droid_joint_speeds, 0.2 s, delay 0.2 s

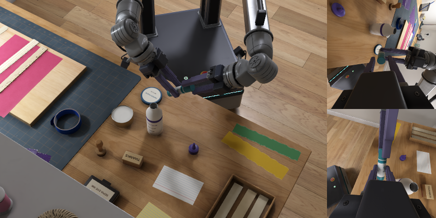R joints 17 115 115 38 -80 -78, 736 -223 118, 34 54 -77, 84 -54 0, 22. L joints -14 202 229 48 -104 1, 759 -186 148, -41 -64 -65, -15 -65 74, 38. Torso joints 573. Camera 1498 -409 1116, -57 11 -81, 21 98 -2

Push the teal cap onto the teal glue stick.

[0.00, 0.000, 0.000, -0.05, -0.02, 0.01, 1.00, 0.04, 0.005, 0.005, 0.06, -0.04, 0.00, 0.45, 0.000]
